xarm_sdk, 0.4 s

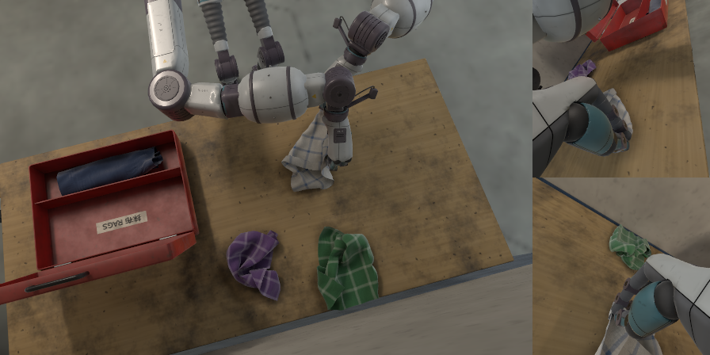R 825 99 888, -5 -2 -100, 96 -28 -4, 0, tips 22 57 150, 32 67 154, 6 60 151. L 640 138 897, 4 0 -100, -51 86 -2, 0, tips 20 -51 154, 30 -61 154, 5 -65 155. Base. Camera 1165 -187 2020, -29 6 -96, 31 95 -4
right.set_servo_cartesian([824.8, 98.7, 888.1, -177.8, 1.8, 73.6])
right.set_gripper_position(0)
right.move_thumb(22.2, 56.7, 149.9)
right.move_index(31.8, 66.8, 154.1)
right.move_middle(6.5, 60.4, 150.8)
left.set_servo_cartesian([640.3, 138.3, 896.6, -179.1, 2.1, -149.5])
left.set_gripper_position(0)
left.move_thumb(20.0, -50.7, 154.4)
left.move_index(29.6, -60.8, 154.2)
left.move_middle(4.8, -65.0, 155.0)
base.move(0.0, 0.0, 0.0)

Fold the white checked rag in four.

right.set_servo_cartesian([843.2, 70.9, 953.2, -178.6, -4.7, 87.7])
right.move_thumb(24.8, 76.6, 140.6)
right.move_index(29.4, 49.1, 146.5)
right.move_middle(6.6, 58.2, 149.5)
left.set_servo_cartesian([654.4, 118.0, 955.2, -179.2, 9.0, -163.2])
left.move_thumb(25.3, -86.7, 138.7)
left.move_index(28.4, -39.9, 144.1)
left.move_middle(6.6, -52.5, 149.0)
base.move(0.1, 0.1, 0.0)
